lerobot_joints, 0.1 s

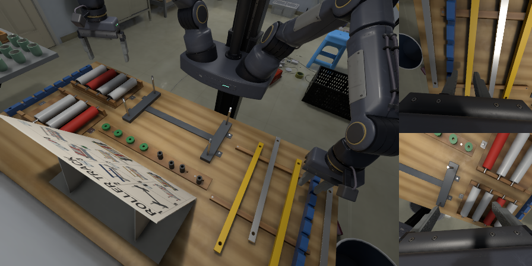R joints 12 25 14 86 -27 73 -20, 495 -280 1021, 1 0 -100, 50 -87 0, 110. L joints 20 41 -11 67 -11 64 -25, 528 469 907, 0 -1 -100, -2 -100 1, 32. Torso joints 506. Camera 878 279 1372, -57 -27 -77, -50 86 7
{"right_j1.pos": 11.6, "right_j2.pos": 24.5, "right_j3.pos": 14.4, "right_j4.pos": 85.6, "right_j5.pos": -27.3, "right_j6.pos": 72.7, "right_j7.pos": -19.8, "right_grip.pos": 100, "left_j1.pos": 19.7, "left_j2.pos": 41.2, "left_j3.pos": -11.4, "left_j4.pos": 66.8, "left_j5.pos": -11.2, "left_j6.pos": 63.8, "left_j7.pos": -24.7, "left_grip.pos": 29, "t1.pos": 506.0}

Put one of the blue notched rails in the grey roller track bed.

{"right_j1.pos": 11.6, "right_j2.pos": 24.5, "right_j3.pos": 14.4, "right_j4.pos": 85.6, "right_j5.pos": -27.3, "right_j6.pos": 72.7, "right_j7.pos": -19.7, "right_grip.pos": 100, "left_j1.pos": 24.1, "left_j2.pos": 46.8, "left_j3.pos": -10.8, "left_j4.pos": 58.4, "left_j5.pos": -10.1, "left_j6.pos": 65.1, "left_j7.pos": -28.5, "left_grip.pos": 29, "t1.pos": 506.0}
